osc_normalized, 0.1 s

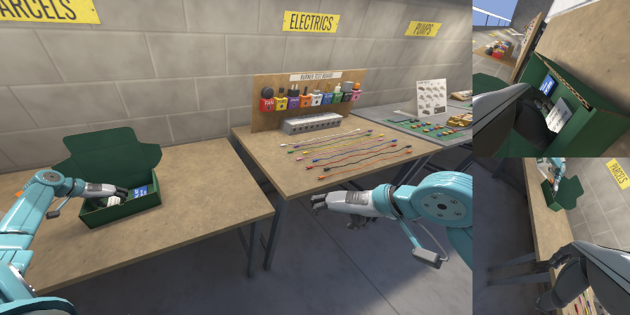R 516 -86 173, 30 -4 -95, 13 99 0, 69, tips 15 5 125, 21 89 125, 4 88 125. L 338 695 21, 19 25 -95, -80 60 0, 53, tips 15 -12 125, 21 -80 125, 4 -81 126. Base. Head 26 35. Camera 167 39 552, 74 36 -57, 44 -90 0

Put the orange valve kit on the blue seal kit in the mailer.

[0.000, 0.000, 0.000, 0.000, 0.000, 0.000, -0.43, 0.000, 0.000, 0.000, 0.000, 0.000, 0.000, 0.000, 0.000, 0.000, 0.000, 0.000, 0.000, 0.000, 0.000, 0.000, -0.22, 0.000, 0.000, 0.000, 0.000, 0.000, 0.000, 0.000, 0.000, 0.000, 0.000, 0.000, 0.000, 0.000, 0.000]
